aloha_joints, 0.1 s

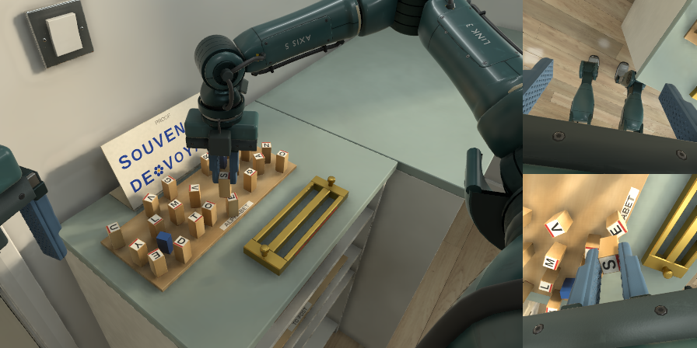R joints 116 52 -124 100 -76 75 -69, 469 -283 112, 0 0 -100, -94 -35 0, 19. L joints 118 25 -97 85 115 -97 60, 471 94 284, 0 0 -100, 0 -100 0, 110. Torso joints 358. Base. Camera 226 162 558, 27 -70 -66, -92 -39 3
[2.054, 0.436, -1.691, 1.482, 2.000, -1.697, 1.047, 1.00, 2.022, 0.908, -2.158, 1.746, -1.330, 1.310, -1.199, 0.17, 0.358, 0.000, 0.000, 0.000]

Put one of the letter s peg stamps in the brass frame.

[2.055, 0.436, -1.691, 1.483, 2.000, -1.697, 1.048, 1.00, 2.058, 0.993, -2.155, 1.957, -1.375, 1.326, -0.732, 0.13, 0.358, 0.000, 0.000, 0.000]
